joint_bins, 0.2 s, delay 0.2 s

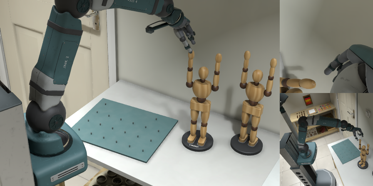R joints -5 15 98 21 -43, 667 42 433, 30 -39 -87, 79 62 0, 35, tips 15 12 124, 15 81 125, 7 43 75. Torso joints 626. Camera -395 -1052 1194, 51 67 -54, 80 -60 0

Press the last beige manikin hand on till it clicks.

128 131 131 123 130 71 128 133 128 128 124 128 128 128 128 128
